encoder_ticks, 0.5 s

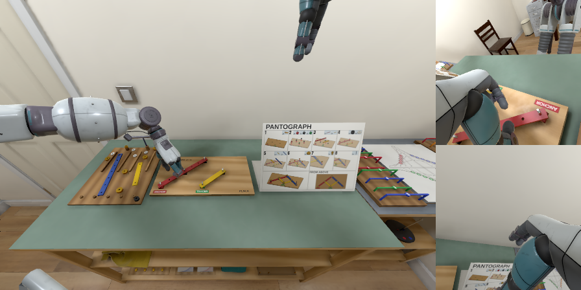R joints 137 29 -74 101 77 -104 74, 691 -15 527, 0 0 -100, 99 -11 0, 119, tips 21 -14 152, 30 130 154, 6 130 155. L joints 125 75 -117 107 126 -68 -87, 540 371 61, -4 1 -100, 28 96 0, 15, tips 24 -33 134, 26 -82 136, 9 -55 89. Torso joints 455. Base. Camera 211 28 572, 72 27 -63, 35 -94 0
3612,2382,1207,3202,2927,859,2889,119,21,-14,152,30,130,154,6,130,155,3472,2903,721,3265,3486,1269,1056,15,24,-33,134,26,-82,136,9,-55,89,455,0,0,2048

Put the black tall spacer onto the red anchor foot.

3613,2381,1207,3202,2927,859,2889,119,21,-14,152,30,130,154,6,130,155,3461,3191,753,3426,3362,1403,1323,15,24,-33,134,26,-82,136,9,-55,93,455,0,0,2048
